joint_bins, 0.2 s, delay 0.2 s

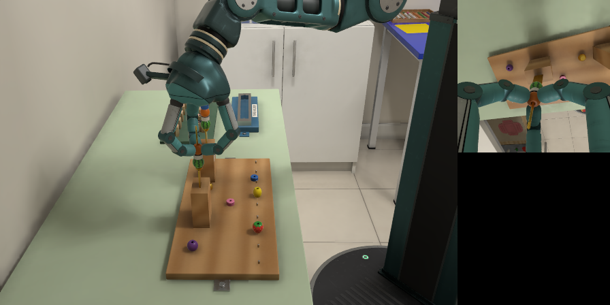R joints 11 25 76 18 -57 159, 608 -62 146, 11 5 -99, -99 -12 -12, 12, tips 0 -14 135, 12 7 136, -13 7 136. Torso joints 811. Base. Camera 927 484 504, -50 -71 -49, -81 58 -3

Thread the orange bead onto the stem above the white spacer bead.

128 128 128 128 128 128 31 128 127 128 129 129 128 127 129 128 128 128 128 128
